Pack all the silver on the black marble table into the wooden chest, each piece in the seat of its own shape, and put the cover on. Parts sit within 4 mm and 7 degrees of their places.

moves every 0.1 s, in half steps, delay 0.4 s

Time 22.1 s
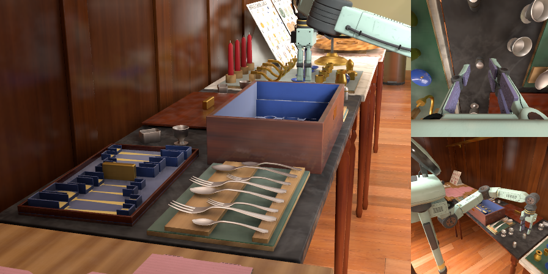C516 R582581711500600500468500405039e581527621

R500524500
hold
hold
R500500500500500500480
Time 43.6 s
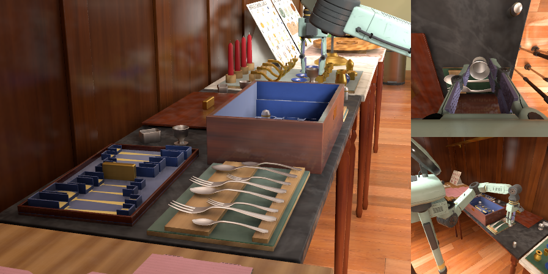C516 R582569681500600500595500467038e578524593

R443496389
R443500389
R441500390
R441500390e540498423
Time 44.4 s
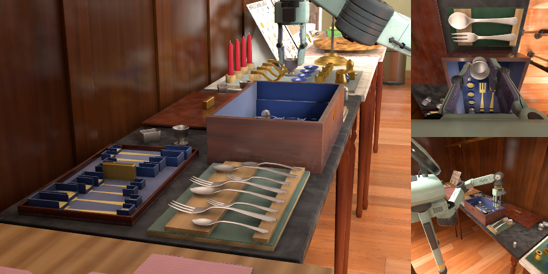C516 R559557638500600501595500467038e586525558

R441500390e540486460
R441500390e532494467
R441510390
R446526397
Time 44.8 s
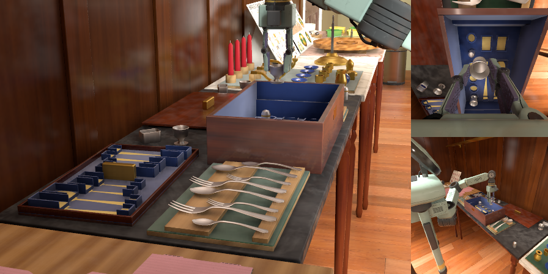C516 R547557614500600500595500467038e594526545

R452552410
R459578426e512528476
R475588454e513518479
R488584477e508520484
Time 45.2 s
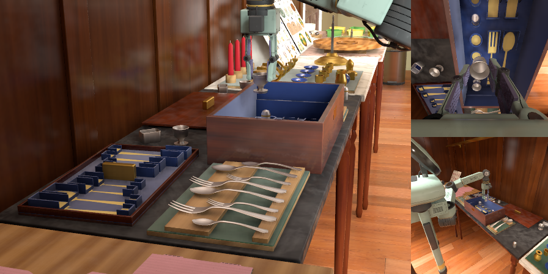C516 R534559590501600500595500468038e601525537

R495558493
R497526499
R501510502
R501506502
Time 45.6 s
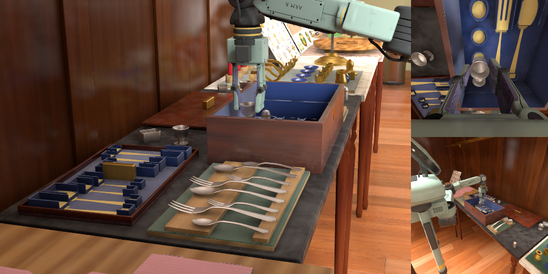C516 R527573577501600500595499468038e603531532

hold
hold
hold
R501504502
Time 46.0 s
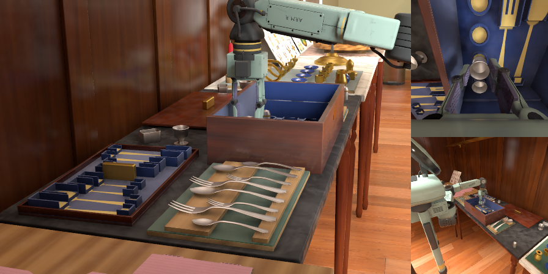C516 R527581576500600500595500468038e604534531

R501510502
R500516500
R500516500
R500516500
R500516500
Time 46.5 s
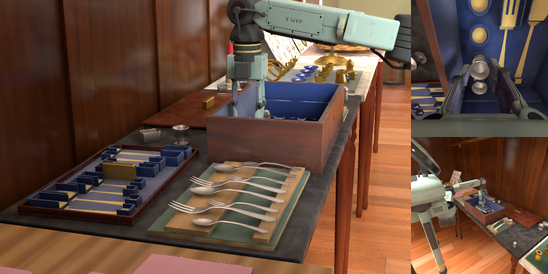C516 R527582576500600500595500468038e604534531

hold
hold
hold
R500500500500500500510
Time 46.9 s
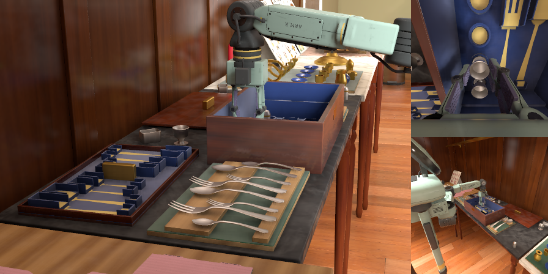C516 R527585576500600500595500468038e604536530

hold
hold
hold
hold
hold
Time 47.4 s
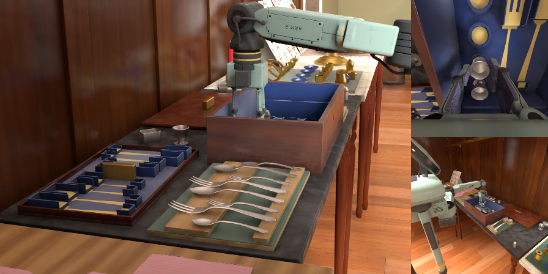C516 R527586576500600500595500468039e604536530

R502468504
R506434510500500500491
R522412532
R539412557
R556434583
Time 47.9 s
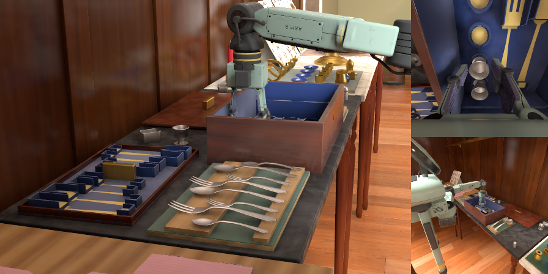C516 R527586576500600500595500468048e604536530

R567466598
R571488609
R572496611
R574500610
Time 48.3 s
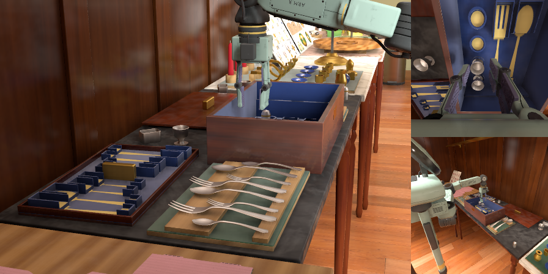C516 R530572581500600500595500468041e604528533

R571500609
R572502611
R574502610e463494552
R575500612e455504560
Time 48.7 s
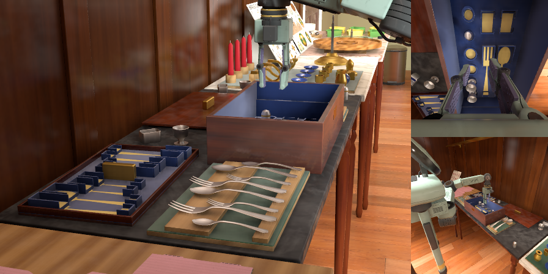C516 R544565602499600499595500468039e603522537

R570500607e459496567
R575502612e450506579
R575500612e452508589
R572502611e464498595
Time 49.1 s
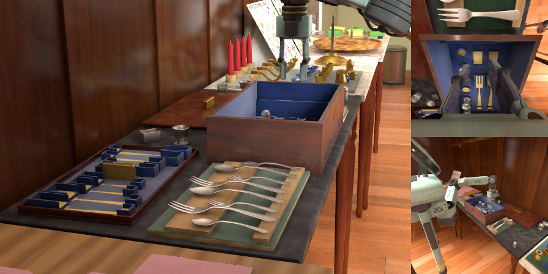C516 R562565629500600499595500468039e596519547

R574500610e464508606
R573500608e470508610
R572500611e484494613
R572500611e493496618
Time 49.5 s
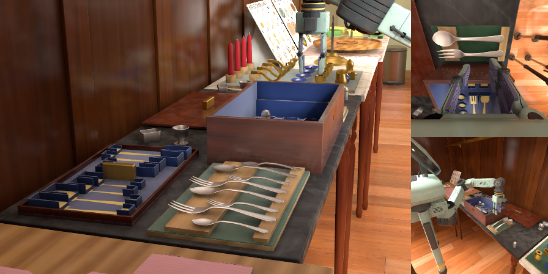C516 R578565652500600499595500468039e586519564

R574502610e493516624
R570518607e502520618
R563538599e510516606
R544562569
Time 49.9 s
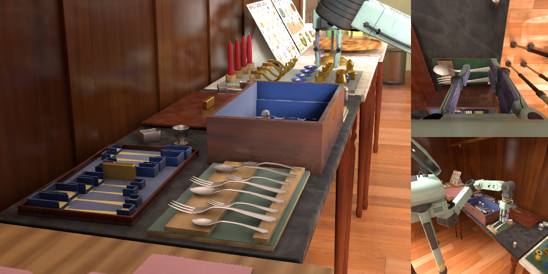C516 R594565676500600499595500468039e581518588

R525576539
R510560518
R500528504
R499510498
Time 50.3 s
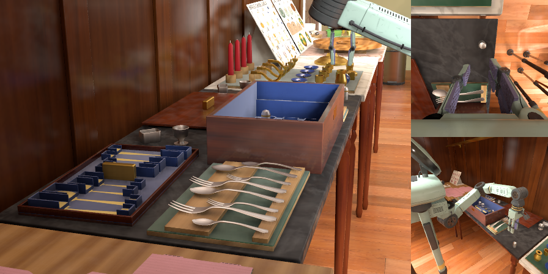C516 R609569699500600499595500468039e582521614

R497506499
hold
hold
hold
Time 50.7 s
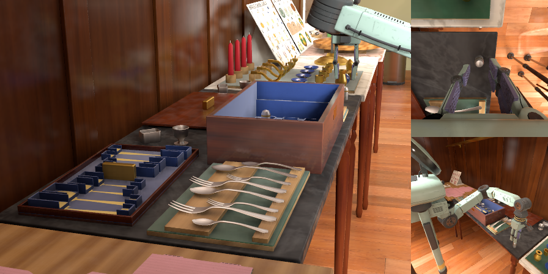C516 R613581704500600499595500468039e581526620

R498518501
R498536501
R498544501500498500500
R500540500
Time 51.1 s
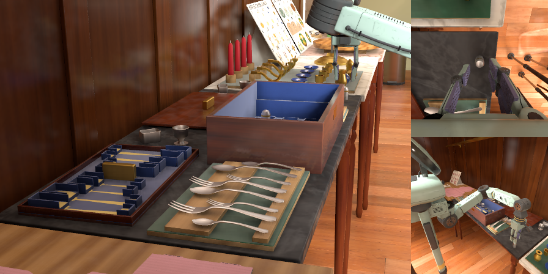C516 R612581704500600500595500468039e581526620

R500534500
R502522499
R500512500
hold
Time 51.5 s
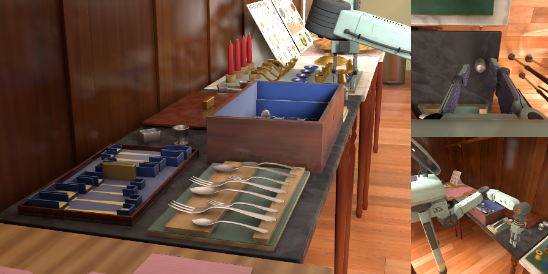C516 R612589704500600500595500468039e580529620

hold
R500498500500500500479
hold
R500500500
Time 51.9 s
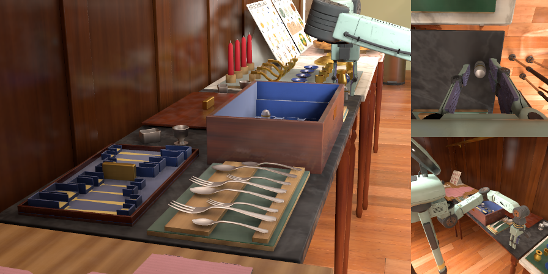C516 R612593704500600500595500468039e579531620

hold
hold
hold
R500502500500500500494
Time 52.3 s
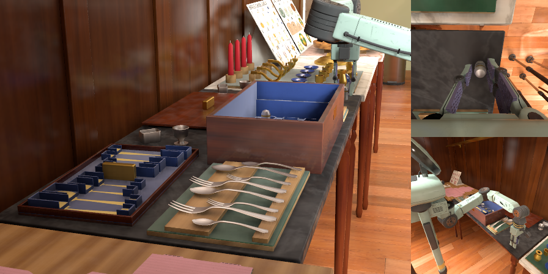C516 R612593704500600500595500468028e579531620

hold
hold
hold
hold
R500488500
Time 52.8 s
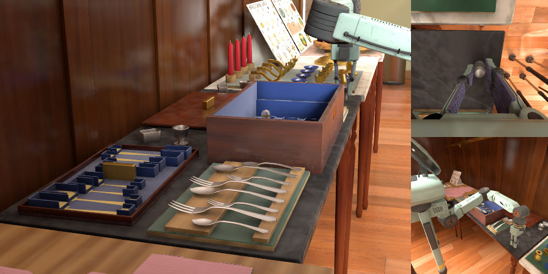C516 R612593704500600500595500468022e579531620

R500470500
R497440497
R492414490
R481396480
R472394468
